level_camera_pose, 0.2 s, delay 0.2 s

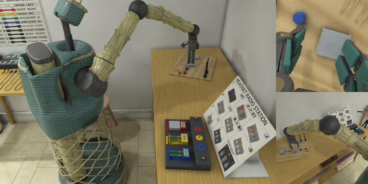R 369 828 1602, 0 100 -1, 19 1 98, 62. Base. Camera 901, -3 57 82, 100 5 0
R592707651500600499519501598062 B500500500

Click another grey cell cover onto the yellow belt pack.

R594711656500600500519500598062
